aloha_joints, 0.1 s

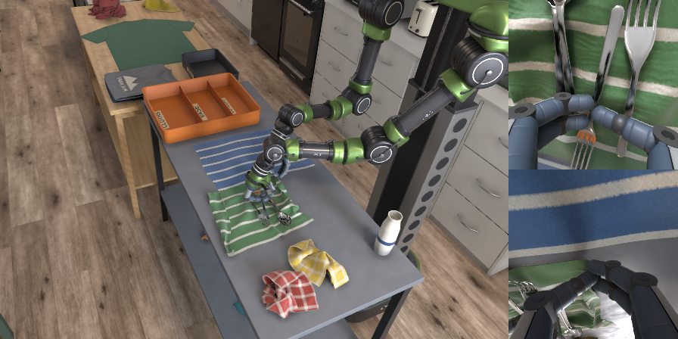R joints -9 -3 105 8 -60 -161, 508 -97 25, 0 34 -94, -100 8 3, 0, tips 0 -3 142, 12 3 144, -12 5 144. L joints -24 29 62 -12 -64 -154, 621 -12 6, -17 0 -98, 98 -3 -17, 0, tips 0 8 129, 12 -8 131, -12 -11 130. Torso joints 677. Base. Camera 1150 924 1083, -35 -67 -65, -90 42 5
[-0.425, 0.505, 1.089, -0.212, -1.109, -2.694, 0.00, 0.000, 0.008, 0.129, 0.012, -0.008, 0.131, -0.012, -0.011, 0.130, -0.149, -0.059, 1.841, 0.133, -1.048, -2.807, 0.00, 0.000, -0.003, 0.142, 0.012, 0.003, 0.144, -0.012, 0.005, 0.144, 0.677, 0.000, 0.000, 0.000]

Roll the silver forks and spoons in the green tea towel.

[-0.426, 0.504, 1.102, -0.212, -1.122, -2.696, 0.00, 0.000, 0.006, 0.128, 0.012, -0.006, 0.129, -0.012, -0.009, 0.130, -0.149, -0.059, 1.841, 0.133, -1.049, -2.807, 0.00, 0.000, 0.014, 0.131, 0.012, -0.011, 0.137, -0.012, -0.010, 0.137, 0.677, 0.000, 0.000, 0.000]
